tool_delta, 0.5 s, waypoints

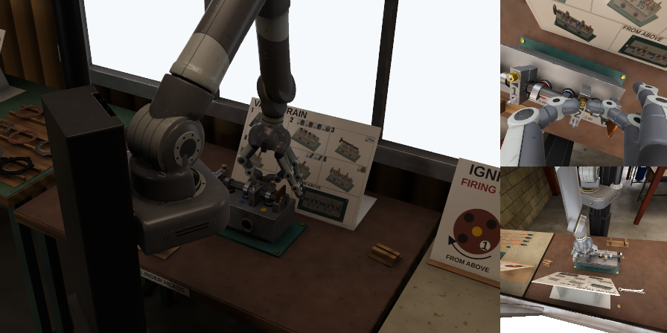R 39 920 1501, -10 99 3, 96 11 -27, 8, tips 0 -18 158, 30 95 176, 0 14 160, -30 108 170. Base. Camera 1078, 0 51 86, 100 0 0

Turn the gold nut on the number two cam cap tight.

R502499500500487371507t500498500i500518490m500504500r500507495 B500500500
